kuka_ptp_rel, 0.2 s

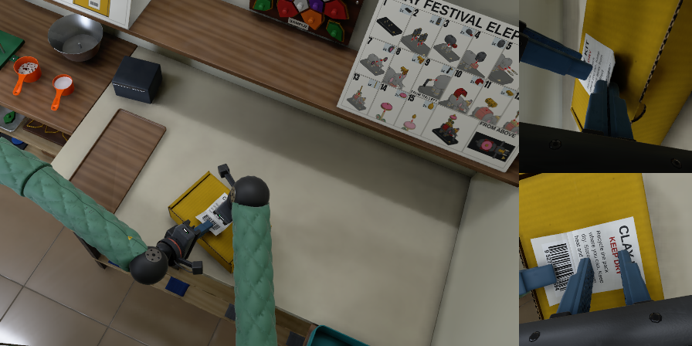R joints 31 28 -41 98 55 -88 -42, 752 -107 99, 3 34 -94, 99 -10 0, 28. L joints 47 23 -92 107 -17 -80 1, 683 -96 90, 88 -9 -47, -46 5 -89, 0. Torso joints 847. Camera 350 -406 1281, 41 22 -89, 60 -80 8

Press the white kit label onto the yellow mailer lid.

R: PTP_REL {A1 -0.38, A2 -0.09, A3 -0.27, A4 -0.71, A5 -0.32, A6 0.84, A7 -0.49}
L: PTP_REL {A1 0.02, A2 0.03, A3 -0.03, A4 0.00, A5 -0.11, A6 0.02, A7 -0.01}
L: GRIP(16.2)
